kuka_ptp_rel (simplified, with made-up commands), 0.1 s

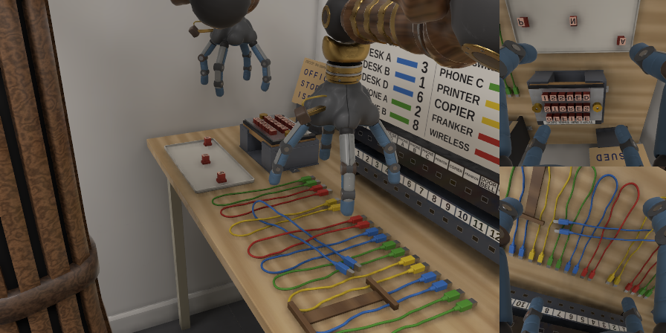R joints 90 76 -119 143 58 -85 11, 364 -343 179, 0 0 -100, 67 74 0, 195, tips 0 -110 179, 110 0 179, 0 110 179, -110 0 179. L joints -68 69 96 119 -69 -96 -117, 565 163 226, 0 0 -100, -41 91 0, 163, tips 0 92 179, 90 0 179, 0 -90 179, -90 0 179. Torso joints 472. Camera -273 -792 550, 62 66 -42, 73 -69 0

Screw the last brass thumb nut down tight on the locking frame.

L: GRIP(192.6)
L: SET_thumb({thumb_x 0.0, thumb_y 4.0, thumb_z 0.8})
L: SET_index({index_x 5.7, index_y 0.0, index_z 0.8})
L: SET_middle({middle_x 0.0, middle_y -5.7, middle_z 0.8})
L: SET_ring({ring_x -5.7, ring_y 0.0, ring_z 0.8})
